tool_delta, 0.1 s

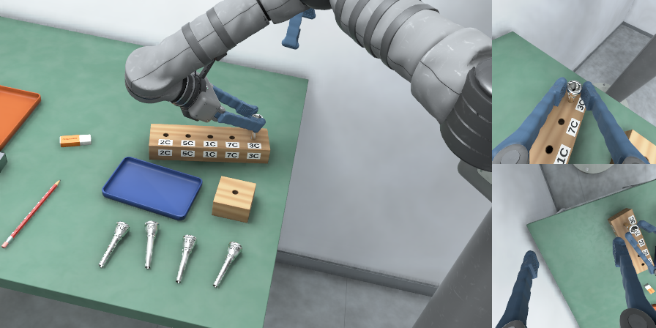R 174 536 987, 0 100 0, -33 0 -94, 124. L 90 670 839, 80 53 29, 34 0 -94, 25. Camera 767, 8 69 72, 99 -11 0

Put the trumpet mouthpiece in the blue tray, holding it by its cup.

L503500498500500500475
